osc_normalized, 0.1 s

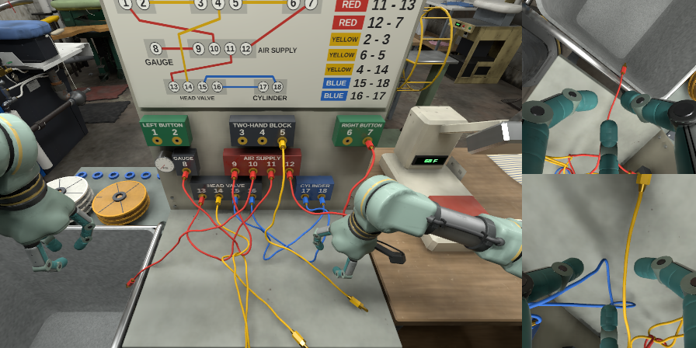R 449 -175 996, 21 12 -97, -50 86 0, 55, tips 0 -35 146, 30 18 147, -31 18 146. L 373 358 1128, 5 13 -99, 34 93 14, 26, tips 0 21 146, 18 -10 146, -18 -11 146. Base. Head 0 40. Camera 111 1 1534, 76 0 -65, 0 -100 0

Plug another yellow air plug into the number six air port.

[-0.024, -0.014, 0.010, -0.035, 0.057, -0.127, 0.55, 0.000, 0.028, 0.000, -0.024, -0.014, 0.000, 0.022, -0.013, 0.000, 0.000, 0.000, 0.000, 0.000, 0.000, 0.000, 0.63, 0.000, 0.000, 0.000, 0.000, 0.000, 0.000, 0.000, 0.000, 0.000, 0.000, 0.000, 0.000, 0.000, 0.000]
